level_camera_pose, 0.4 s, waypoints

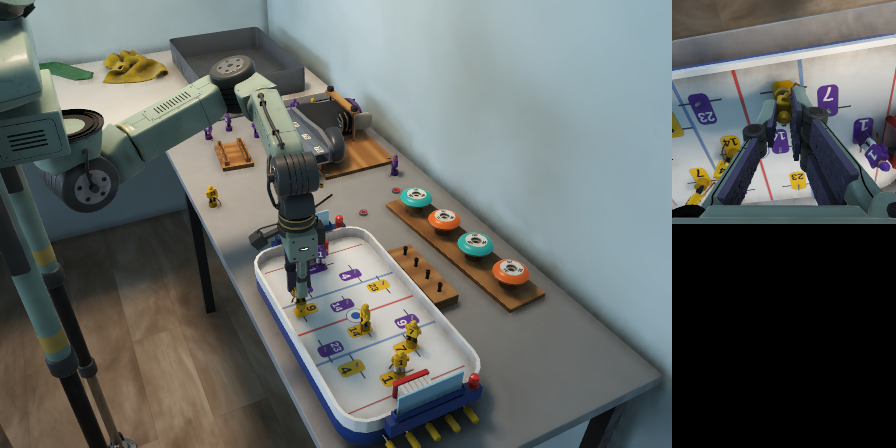R -67 740 827, 0 100 1, -29 -1 96, 12. Base. Camera 1608, 0 59 81, 100 0 0
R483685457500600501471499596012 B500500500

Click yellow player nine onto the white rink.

R483687457500600500471500596000
